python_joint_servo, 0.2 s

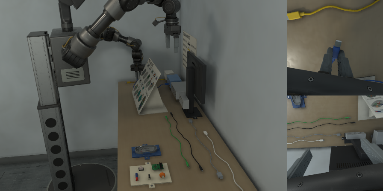R joints 139 19 -135 79 -78 49 136, 565 -284 455, 0 0 -100, 0 100 0, 110. L joints 88 49 -113 76 -66 4 -2, 549 466 60, 1 0 -100, 86 -50 0, 13. Torso joints 726. Base. Camera 68 -1632 755, 22 90 -37, 97 -26 -4
right.servo_j([2.432, 0.339, -2.361, 1.377, -1.353, 0.860, 2.372])
right.gripper.move(0.110)
left.servo_j([1.529, 0.853, -1.965, 1.321, -1.145, 0.069, -0.036])
left.gripper.move(0.013)
torso.move(0.726)
base.move(0.000, 0.000, 0.000)

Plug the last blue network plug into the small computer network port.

left.servo_j([1.563, 0.852, -1.954, 1.335, -1.188, 0.079, -0.027])
left.gripper.move(0.000)
